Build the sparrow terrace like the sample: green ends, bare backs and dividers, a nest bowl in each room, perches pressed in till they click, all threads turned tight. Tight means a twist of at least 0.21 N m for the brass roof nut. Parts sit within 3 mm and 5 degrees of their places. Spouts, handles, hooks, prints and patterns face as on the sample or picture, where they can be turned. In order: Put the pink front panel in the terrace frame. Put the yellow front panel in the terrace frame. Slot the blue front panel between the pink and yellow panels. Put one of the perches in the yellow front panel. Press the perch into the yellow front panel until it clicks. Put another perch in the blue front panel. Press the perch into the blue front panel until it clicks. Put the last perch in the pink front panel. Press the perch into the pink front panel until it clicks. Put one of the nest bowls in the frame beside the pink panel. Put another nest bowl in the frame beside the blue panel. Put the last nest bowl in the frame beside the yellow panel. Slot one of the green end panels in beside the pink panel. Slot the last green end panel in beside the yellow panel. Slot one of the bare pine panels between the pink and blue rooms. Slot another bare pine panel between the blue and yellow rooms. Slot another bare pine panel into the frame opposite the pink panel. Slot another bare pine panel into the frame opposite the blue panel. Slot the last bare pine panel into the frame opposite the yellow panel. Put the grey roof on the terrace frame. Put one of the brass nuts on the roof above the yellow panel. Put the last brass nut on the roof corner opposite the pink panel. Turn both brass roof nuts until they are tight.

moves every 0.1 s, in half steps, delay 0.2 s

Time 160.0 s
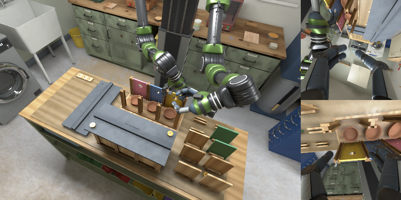C551 R540670397503600508409500541088t500447645i512552647m488552647e498641480 L533622353443558558445525420021t500520646i512482646m488481646e580624412

hold
hold
B500502499
B499508498
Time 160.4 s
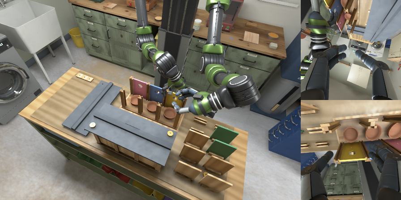C551 R540670397503600508409500541088t500447645i512552647m488552647e498641480 L533622352443558558445525420021t500520646i512482646m488481646e580624412

B499516496
B499523495
B498530493
B497537491
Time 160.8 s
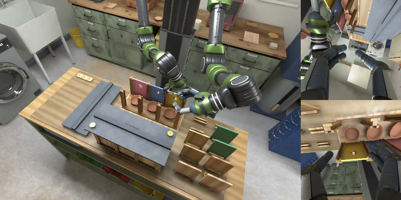C551 R542670396504600507409500542088t500447645i512552647m488552647e501641479 L534622352443558558444525421021t500520646i512482646m488481646e582624411

B497542490
B498547489
B497551488
B497555486
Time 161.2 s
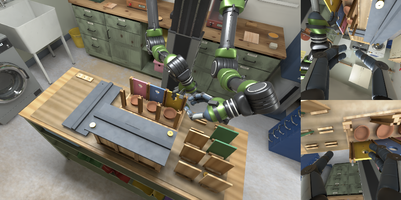C551 R555670390504600507410500544088t500447645i512552647m488552647e514641475 L546622346445558560442525422021t500520646i512482646m488481646e594624404

B497558486
B497560485
B497561485
B497561485
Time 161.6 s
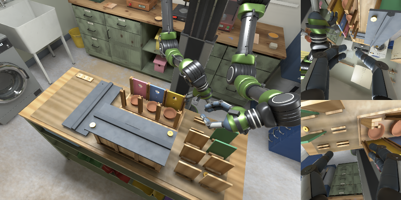C551 R572670381504600507412500548088t500447645i512552647m488552647e534641467 L561622337447558562439525425021t500520646i512482646m488481646e611624394

R498498502 B497560486
B496557486
B497555487
B497551488
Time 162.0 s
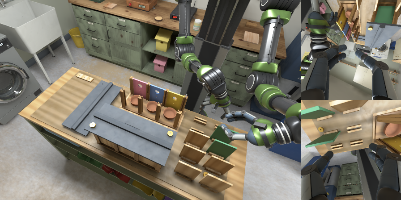C551 R590670370504600507414500552088t500447645i512552647m488552647e556641458 L578622326450558564435525428021t500520646i512482646m488481646e629624381

B497547489
B497542490
B498536491
B498530492
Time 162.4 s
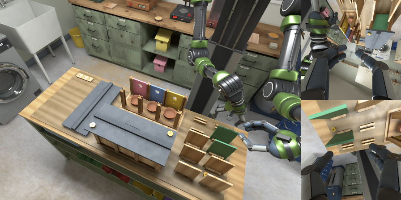C551 R605670361504600507416500555088t500447645i512552647m488552647e574641450 L591623318452558566433525430021t500520646i512482646m488481646e645624370

B499523494
B499516496
B500508498
hold
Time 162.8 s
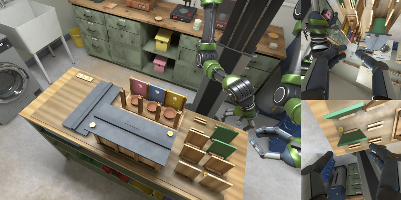C551 R613670355504600507417500556088t500447645i512552647m488552647e585641444 L598622312454558567431525432021t500520646i512482646m488481646e654624363

hold
hold
hold
hold
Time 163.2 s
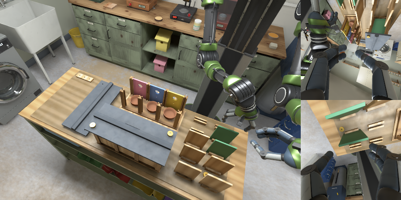C551 R613670355505600507418500557088t500447645i512552647m488552647e587641443 L597622312454558567431525432021t500520646i512482646m488481646e655624362

R502498500497492505500t500505500i500496500m500496500
R498498500493484507500t500513500i500489500m500488500
R496498499490472512500i500489500
R493498497487466515500t500513500i500488500m500488500
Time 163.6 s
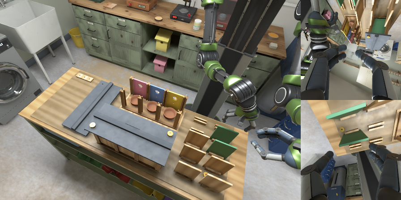C551 R613670354503600506416499555085t500449645i512551647m488550647e587641443 L598623312454558567431525432021t500520646i512482646m488481646e655624362

R495498495485462515500t500512500i500488500m500488500
R495498495485460517500t500512500i500488500m500488500
R496498493483460518500t500512500i500488500m500488500
R496498493483458518500t500512500i500488500m500488500
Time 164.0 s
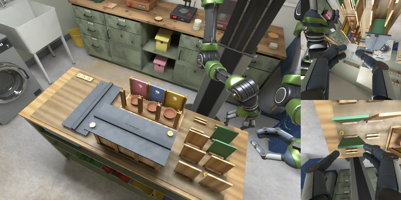C551 R612670353494600498407495537054t500465645i512536647m488536647e588641443 L598622312454558567431525432021t500520646i512482646m488481646e655624362

R494498491483458516500t500507500m500492500 L499498504
R494498491485460515500t500504499i500496499m500496499
R494498491485460515500t500502500i500497500m500497500
R494498491485460517500t500502499i500497499m500498499
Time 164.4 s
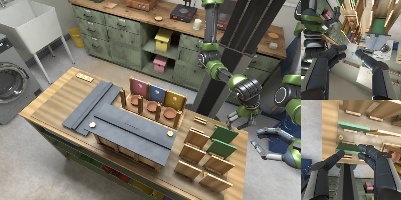C551 R611670351486598485402488513030t500477645i512524647m488524647e589641443 L598622312454558567431525432021t500520646i512482646m488481646e655624362

R496498491483460516500t500507499i500494499m500494499
R496498489483460516500t500500501i500499500m500499500
R496498489483458516500t500504499i500497499m500497499
R496498489485458515500t500499501i500500501m500500501
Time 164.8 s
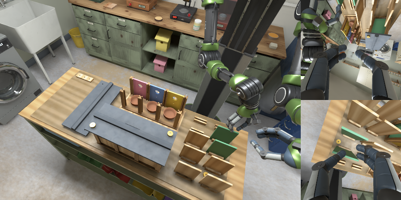C551 R610670348482594472403478490022t500481644i512520646m488520646e590641443 L598622312454558567431525432021t500520646i512482646m488481646e655624362

R496498489485458515500t500504499i500497500m500498500
R498496490485460515500t500507498i500494499m500495499
R500496490485460515500t500498500i500500501m500500501
R500496490485460515500t500496501i500502500
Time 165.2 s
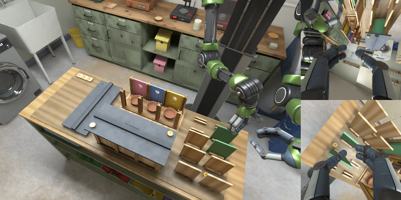C551 R609670345482589458411467469019t500482645i512518646m488519646e590641444 L598622312454558567431525432021t500520646i512482646m488481646e655624362

R498498490484458513500i500503501m500502501
R498498490484458513500m500501500
R498498490484458513500
R498498492485458515500
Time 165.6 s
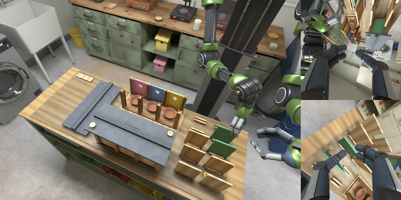C551 R609669342487583446424456451021t500480645i512519646m488519647e590642445 L598622312454558567431525432021t500520646i512482646m488481646e655624362

R498496492485458515500
R498496492485458515500
R498496492484458513500
R499498494486458513500
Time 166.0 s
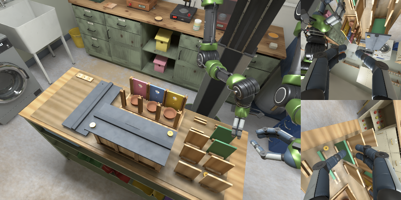C551 R610669340495576436443445439022t500480645i512519647m488519647e589643447 L598622312454558567431525432021t500520646i512482646m488481646e655624362

R497498495487458515500
R497498495485458515500
R497498495485458515500
R497496495484460513500
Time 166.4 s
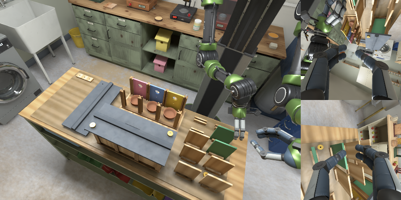C551 R609669338506571430466435432022t500480645i512519647m488519647e588643448 L598622312454558567431525432021t500520646i512482646m488481646e655624362

R497496495485460515500
R495496495485460515500
R495498495485458515500
R493498493485458515500
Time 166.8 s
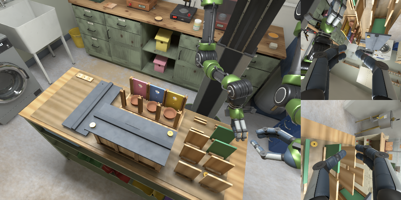C551 R609668337519565426489427433022t500480645i512519647m488519647e587644448 L598622312454558567431525432021t500520646i512482646m488481646e655624362

R493496493485458515500
R493496493485460515500
R493496495485460515500
R493498495485460515500
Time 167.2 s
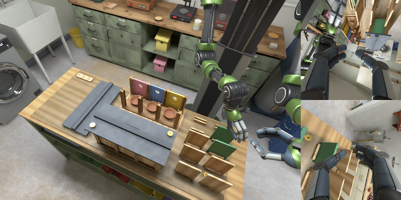C551 R608668335532560427513421440022t500480645i512519647m488519647e586644448 L598622312454558567431525432021t500520646i512482646m488481646e655624362

R493496495485458515500
R495496495483458516500
R495496497483460516500
R495498497483460516500
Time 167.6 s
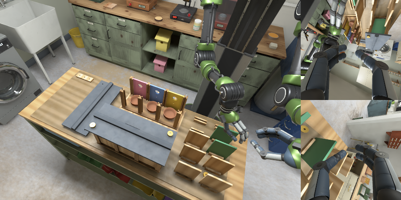C551 R608667334545557431534418454022t500480645i512519647m488519647e584644448 L598622312454558567431525432021t500520646i512482646m488481646e655624362

R495498497483460518500
R495500497483460518500
R496500499483460518500
R496500501483460516500
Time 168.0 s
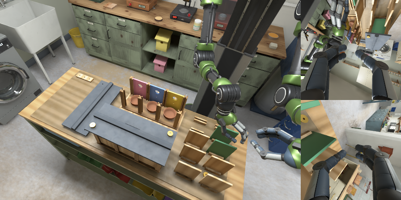C551 R607667332555556438551419473022t500480645i512519647m488519647e583643447 L598622312454558567431525432021t500520646i512482646m488481646e655624362

R496500501483460518500
R496502503483460518500
R496502503483462518500
R499504504483462518500
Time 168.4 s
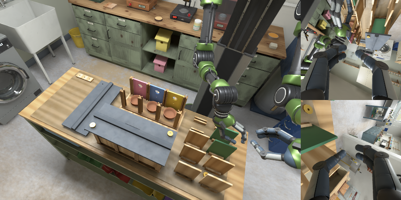C551 R607668332564556447564423496022t500480645i512519647m488519647e582643446 L598622312454558567431525432021t500520646i512482646m488481646e655624362

R499504504484462520500
R499506504484460520500
R497506505484460520500
R497508505484462520500
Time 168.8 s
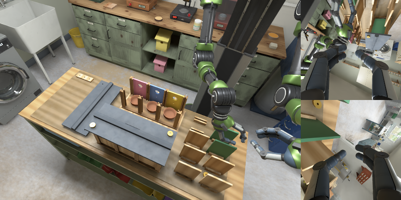C551 R607669332569559457570431519022t500480645i512519647m488519647e581642445 L598622312454558567431525432021t500520646i512482646m488481646e655624362

R497508507484462520500
R497510507484462522500
R497510507484462522500
R497510507484464522500
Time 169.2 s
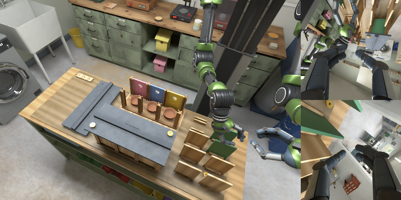C551 R606671333570564468570443542022t500480645i512519647m488519647e581642444 L598622312454558567431525432021t500520646i512482646m488481646e655624362

R497508505489476515500
hold
hold
R499498504
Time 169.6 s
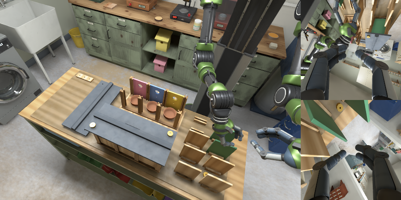C551 R606673334568569476566455560022t500480645i512519647m488519647e581641443 L598622312454558567431525432021t500520646i512482646m488481646e655624362

hold
R501498504498498500500
R499504504495486507500
R497508505489474517500
R495512505486466521500
R495512505484464524500
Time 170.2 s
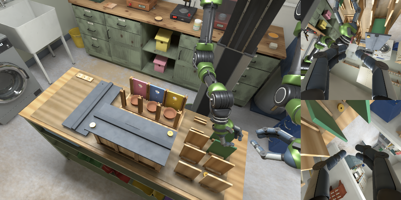C551 R606673334568570477565457562022t500480645i512519647m488519647e581641443 L598622312454558567431525432021t500520646i512482646m488481646e655624362

R493514506484464524500
R493514504482464524500
R490516502482464524500
R492516502482466524500
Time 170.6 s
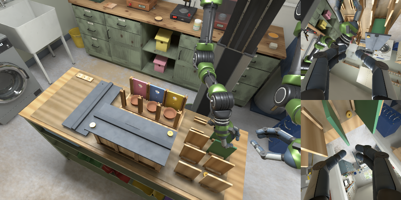C551 R605676334562577485555471578022t500480645i512519647m488519647e581641443 L598622312454558567431525432021t500520646i512482646m488481646e655624362

R492512502486472521500
R495508503489480517500
R496504503494488509500
hold
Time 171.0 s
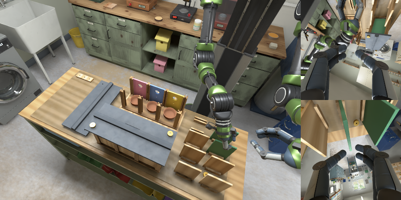C551 R603679334553584489540487591022t500480645i512519647m488519647e581641443 L598622312454558567431525432021t500520646i512482646m488481646e655624362

hold
R499498504
hold
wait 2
R498516509
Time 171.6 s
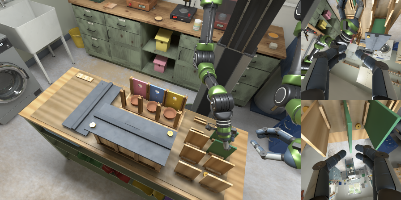C551 R603680334550586489536491593022t500480645i512519647m488519647e581641443 L598622312454558567431525432021t500520646i512482646m488481646e655624362

R497534513500500502500t500503500i500497500m500497500
R497546513t500503499i500497499m500497499
R498546509t500502500i500497500m500497500
R499542504t500503499i500497499m500497499
R499536504t500508497i500493498m500493498
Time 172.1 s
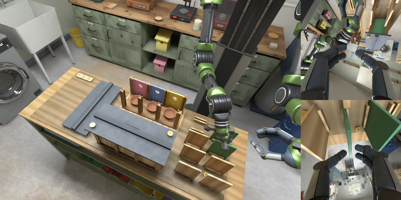C551 R602684335549586489536491593019t500482645i512517647m488517646e581642445 L598622312454558567431525432021t500520646i512482646m488481646e655624362

R498520502t500501500i500498500m500499500
Rt500505499i500496499m500496499
Rt500496502i500504501m500503501
R501498504t500500502i500498501m500498501
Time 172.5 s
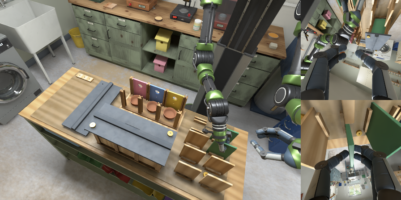C551 R602691336549586490536491593009t500487643i512512645m488512645e581642445 L598622312454558567431525432021t500520646i512482646m488481646e655624362

Rt500501502i500498501m500498501
Rt500503501
Rt500505500i500495500m500496500
Rt500506500i500495500m500495500
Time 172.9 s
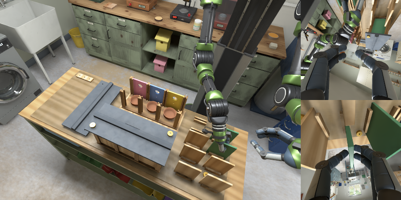C551 R602691336549586489536491593010t500486645i512513647m488512646e581642445 L598622312454558567431525432021t500520646i512482646m488481646e655624362

Rt500501500i500499500m500499500
Rt500506497i500496498m500496498
Rt500512494i500492496m500492496
R498496502t500516492i500488495m500489495
R498476502t500514493i500489495m500489495
R497452507500502500500t500514493i500488495m500488495
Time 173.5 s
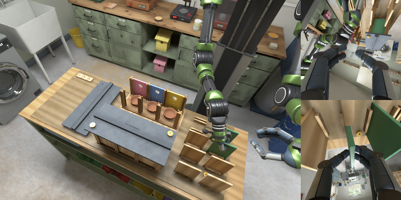C551 R602691336549586489536491593004t500489645i512510647m488510646e581642445 L598622312454558567431525432021t500520646i512482646m488481646e655624362

R493430526502508500500
R484422552504516497500
R471416575505524497500
R457414590506530499500
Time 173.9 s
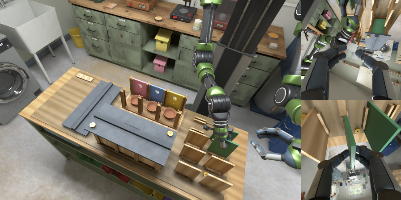C551 R601683338549586489539490592003t500490645i512510647m488510646e581643446 L598622312454558567431525432021t500520646i512482646m488481646e655624362

R444414593504534499500
R433416591502536500500
R422420587502536502500
R415424583502536502500
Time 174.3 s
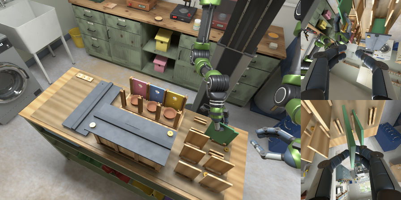C551 R594668352547586481555488583003t500490645i512510647m488510646e581648457 L598622312454558567431525432021t500520646i512482646m488481646e655624362

R408430580500536502500
R403434577500536502500
R397440576500534502500
R393444575500534502500
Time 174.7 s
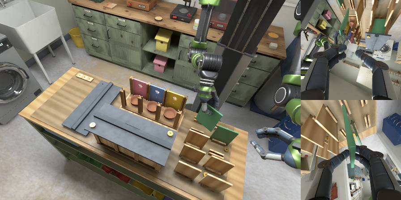C551 R578655366541587471572489569003t500490645i512510647m488510646e579651466 L598622312454558567431525432021t500520646i512482646m488481646e655624362

R389452574502536502500
R386458572502536500500
R384464571502536500500
R382470571504536497500
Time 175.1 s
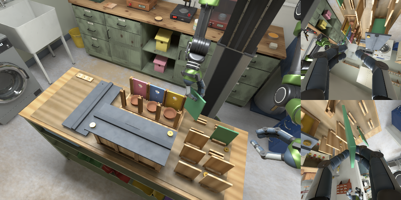C551 R560646378534587464585489552003t500490645i512510647m488510646e576652470 L598622312454558567431525432021t500520646i512482646m488481646e655624362

R381476569504538497500
R380480570503538495500
R380486570503538495500
R378490570503538495500
